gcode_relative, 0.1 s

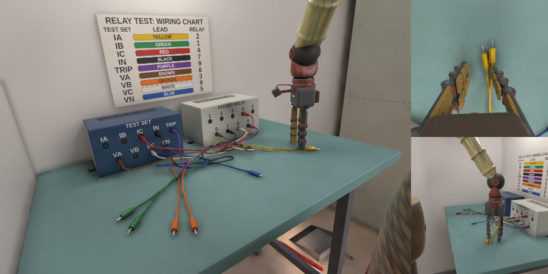R 525 -338 30, 0 0 -100, -72 70 0, 42. Base. Camera 138 338 309, 76 -56 -32, -61 -79 -7

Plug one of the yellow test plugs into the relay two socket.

G91 G1 X-3.4 Y-2.0 Z0.0
